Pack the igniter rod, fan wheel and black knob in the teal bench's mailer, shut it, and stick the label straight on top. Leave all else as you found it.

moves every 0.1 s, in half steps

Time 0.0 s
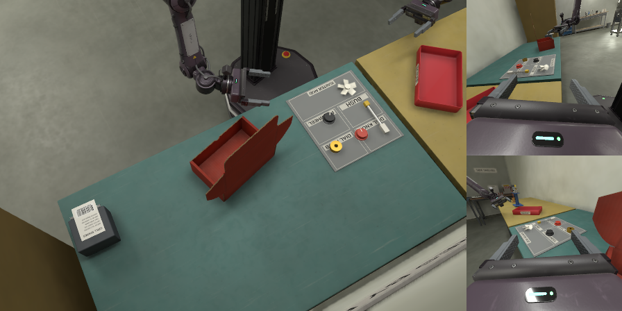C566 R528789444599512494495496400110e459707472 L655796514423514438443529577110e671722603

R500498502 L500498502
L500496502
L500490502
L499482504
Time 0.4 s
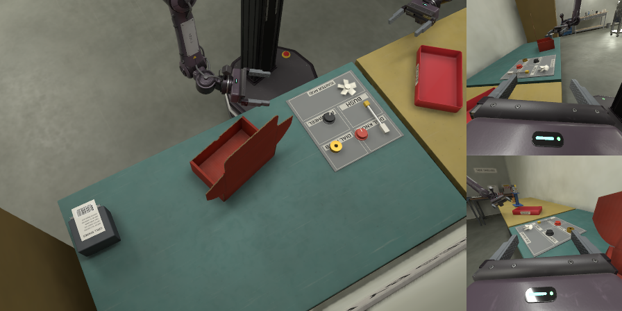C566 R528789444599512494495496400110e459707472 L655795514423514438443529577110e672721604

L499474504
L500474502
L500480502
L500488502
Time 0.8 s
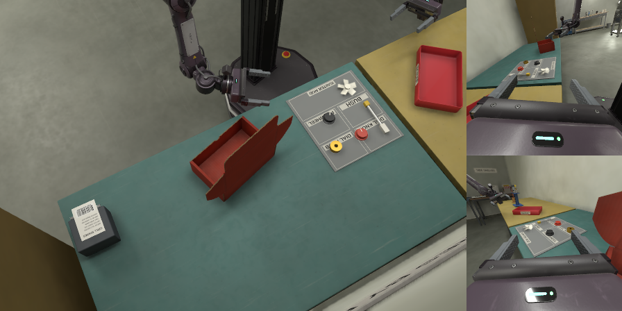C566 R528789444599512494495496400110e459707472 L656790515423515438443529577110e672717606

hold
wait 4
L499496504
hold
hold
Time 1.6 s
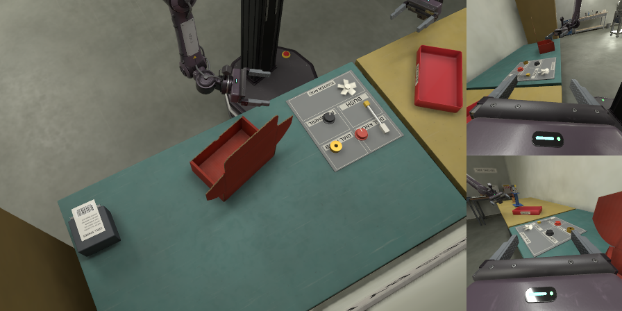C566 R528789444599512494495496400110e459707472 L655790515423514438443529577110e672717606

hold
B499498500
B498493500
B496485501
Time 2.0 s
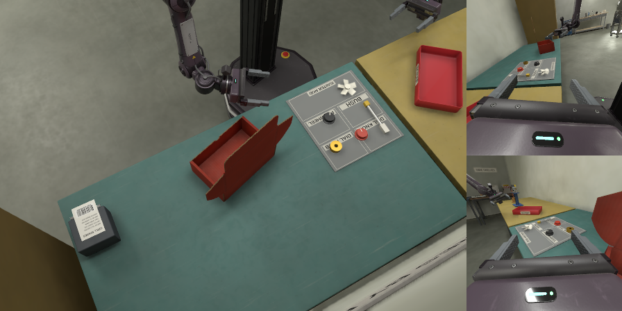C566 R527789443599512494495496400110e458707472 L654790514423514438443529577110e671717606

B493477501
B490470501
B489463501
B487457501
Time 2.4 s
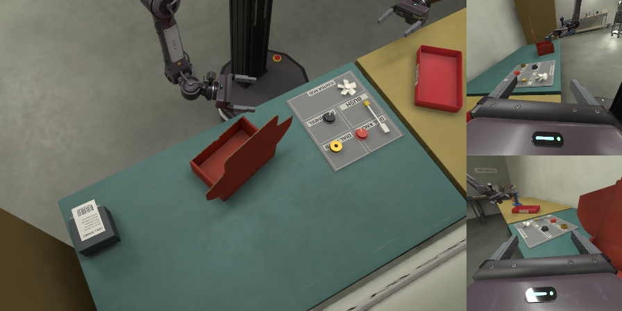C566 R514789437599512495495496400110e447707466 L641790508423514437443529577110e659717600

B486452501
B484448501
B483444502
B482440502
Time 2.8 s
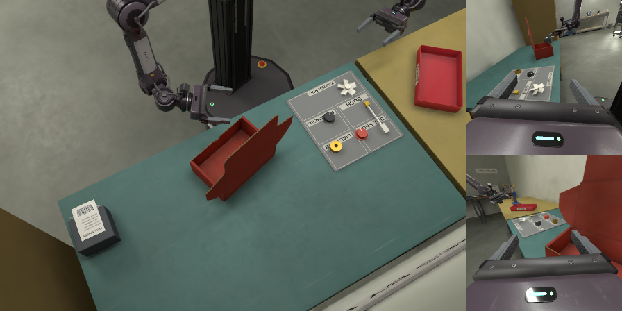C566 R495789427599512495495496400110e426707455 L622790499424514437442529577110e638717591

L496498501 B482438502
B481437502
B480436502
B480436502
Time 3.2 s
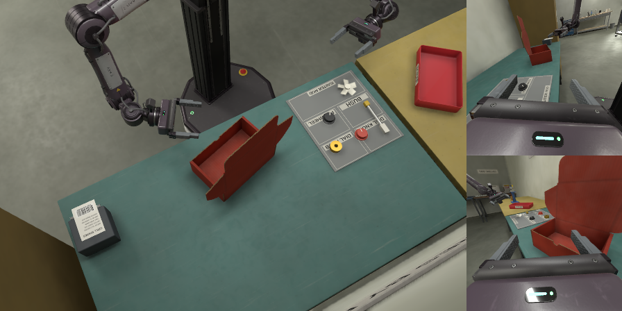C566 R467789412599512496496496400110e400707441 L592790485424514437442529576110e612717578

B481437502
B482440502
B483443502
B484447501
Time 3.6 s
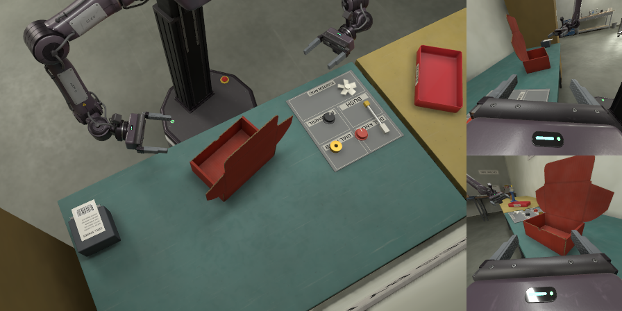C566 R443789400599512496497496400110e376707428 L568790473424515436441529576110e586717566

B485451501
B487456501
B489461502
B490468501
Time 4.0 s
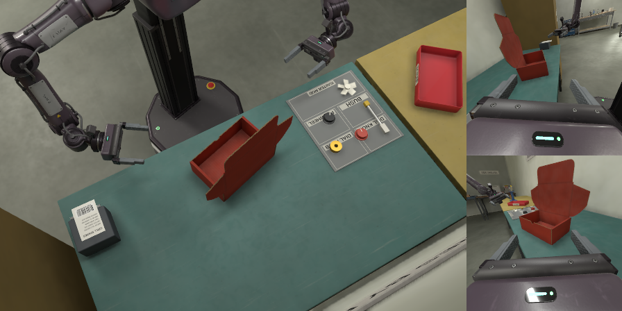C566 R426789391599512497497496400110e358707418 L551790465425515436441529576110e568717557

B492475501
B495482500
B497490501
hold
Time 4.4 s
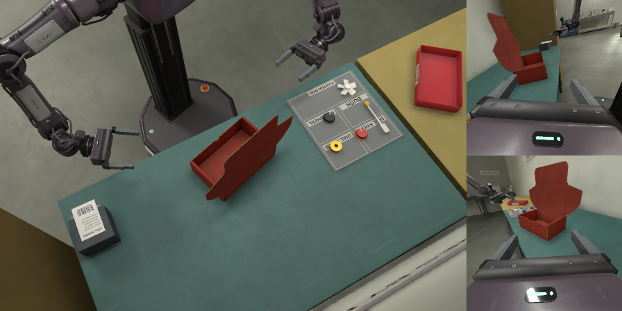C566 R420789388599512497497496400110e350707414 L545790462425515436441529575110e560717554

hold
hold
hold
hold
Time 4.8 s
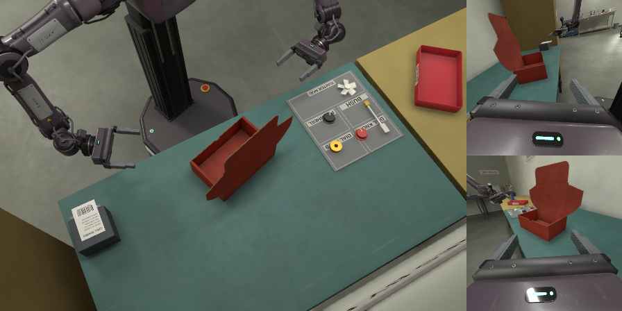C566 R421789388599512497497496400110e350707414 L545790462425514436441529575110e560717554

hold
hold
hold
R508492500500500502460 L508498500502496500460
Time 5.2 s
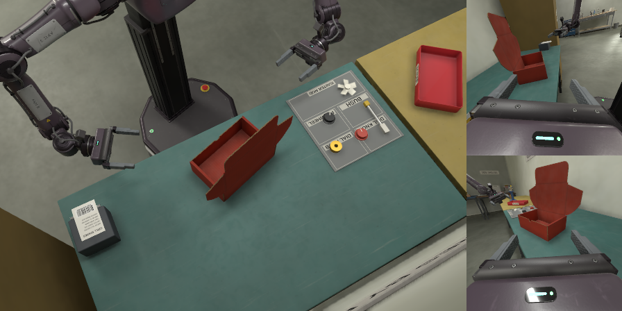C566 R420789388599512497497496400110e350707414 L545790462425514436441529575110e560717554

R520482494501502504460 L515494497504492501460
R537468487502504511460 L530492492506486501460
R552456482503504515500e564420431 L546490484510478502500e499498506
R568446475503506517460e570404442 L559488481511472504460e496496520
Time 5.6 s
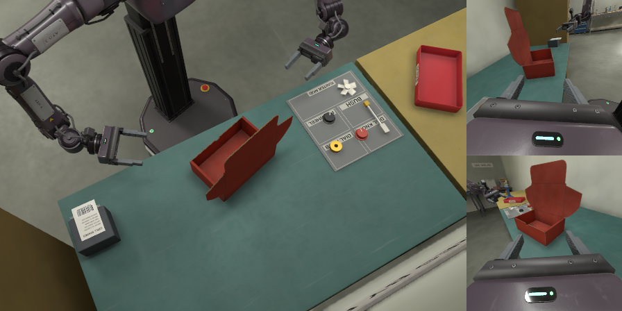C566 R428783385598519495496498400087e359696403 L552788460432517429433524570082e560716556

R573436469502508519460e576392456 L563484480513468505460
R574434474504508521460 L565484480516466503463
R574434474504506521473 L565482478516466503500
R575436472504506521500 L567482478514468503500
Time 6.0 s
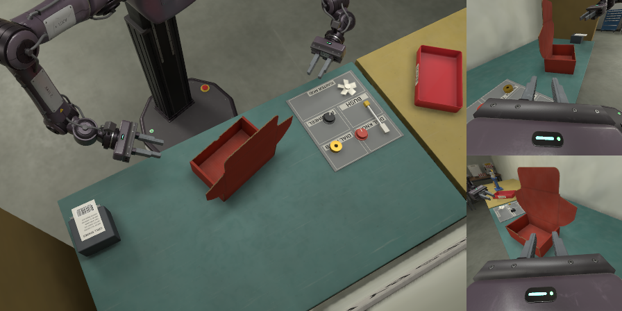C566 R445769378593534490490499400032e377672396 L566785454451524416417515553030e559714561

R575436470504508521500 L567484480513468505500
R577434470504508521500e544406537 L567484480513466505500
R575436472504506521500e510422551 L565484480516466503500
R564440476502506519500e490444549 L565482480516468503500
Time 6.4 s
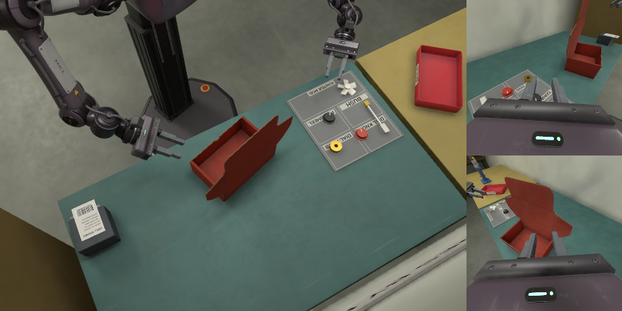C566 R464754370585551486484500401032e386652404 L583782449474534410405506530030e559711563

R553448478503506517500e489464537 L565484482516468503500
R538464483502504511500e492480521 L565484480516466503500
R522478490501502506500e496492509 L567484480514466503500
R509490496e500498502 L565484482514468503500
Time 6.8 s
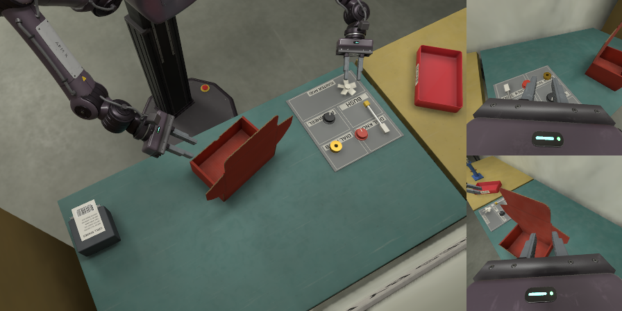C566 R471747367581557485481500402032e384646410 L598779445496543410400501506030e560709562

R500496500e500500498 L565484482516468503500
R496500501500500500500e501502496 L564484484516466503500
L564484484516466503500
R498498502 L566484484516468503500
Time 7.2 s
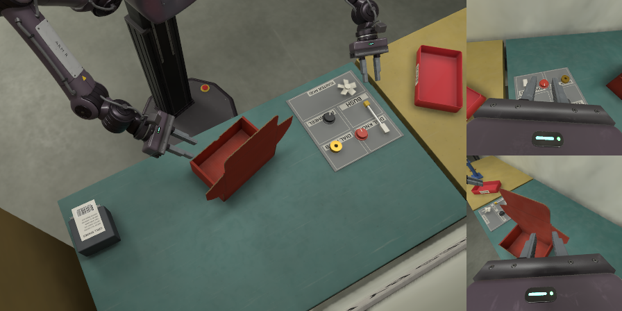C566 R471747367580557485481500402032e384646410 L613776441516554417402499481030e561707557

L564484484513468505500
L557486489513470505500
L549486491512474502500
L534490494508482500500
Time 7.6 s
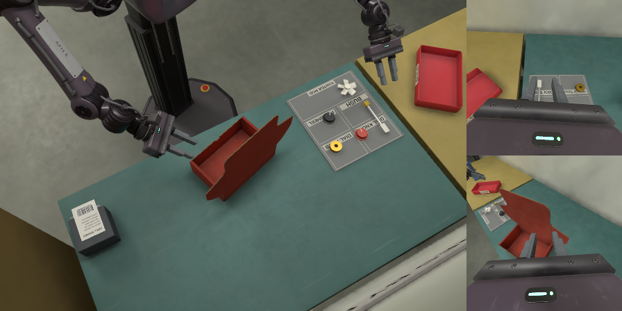C566 R471747367580557485481500402032e384646410 L625773438531562427408499461030e563705549

L519492496504490501500
L508496500502494500500
hold
hold
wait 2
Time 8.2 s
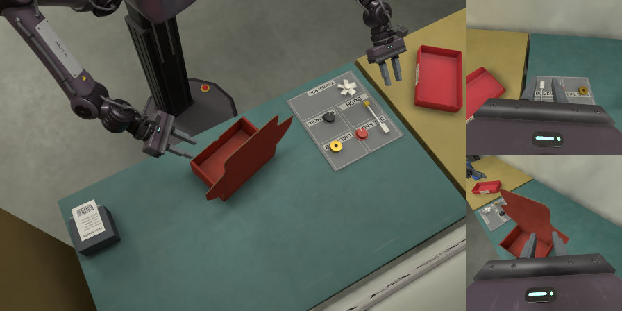C566 R471747367581557485481500402032e384646410 L627772437533563429410500457030e563705547

hold
R497498504
R495498503
hold
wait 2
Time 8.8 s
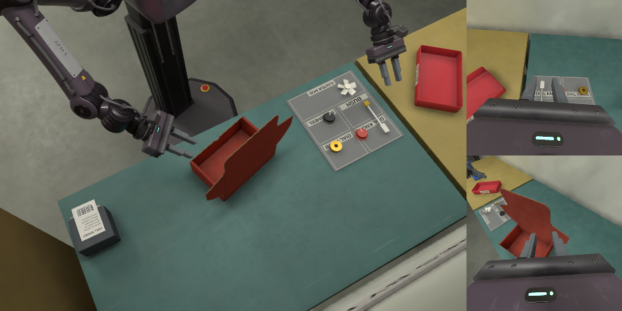C566 R471747367581557485481500402032e383645410 L627772437533563429409500457030e563705547

R500502502 L498502502
R498512502e503516496 L498510502e502510492
R498526502e502530498 L498524502e502524492
R498538502e502542498 L498536502e502540492
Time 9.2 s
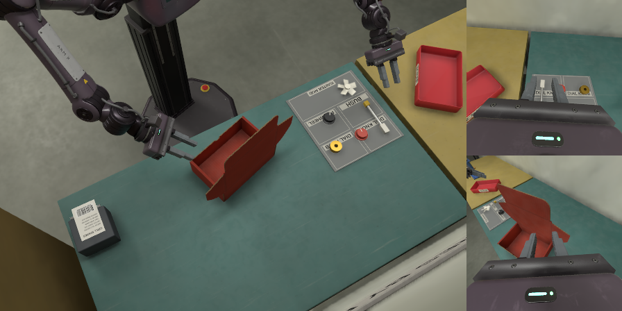C566 R471750367580557485481500402032e384649410 L627776437533563429410500457030e564707547

R500546502e501548494 L498546502e500548492
R498552502e502552490 L498552502e500550490
R498548502e502550490 L498548502e500548490
R498540502e501544496 L500538502e500544492
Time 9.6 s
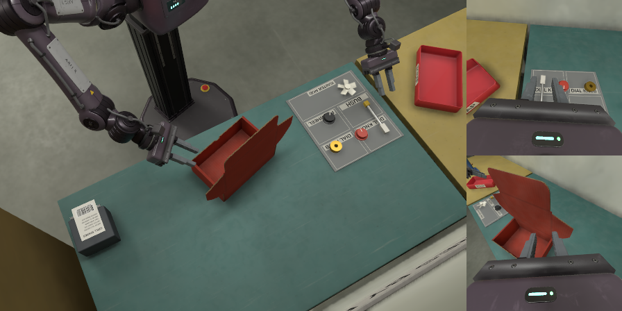C566 R471762367581557485481500402032e384659409 L627788437533563429409500458030e563717546

R498538502e503542496 L500538502e502542492
R497538504e503544496 L497540504e502542492
R500538502e503542496 L498538502e502542492
R500536502e502542498 L498534502e501542494
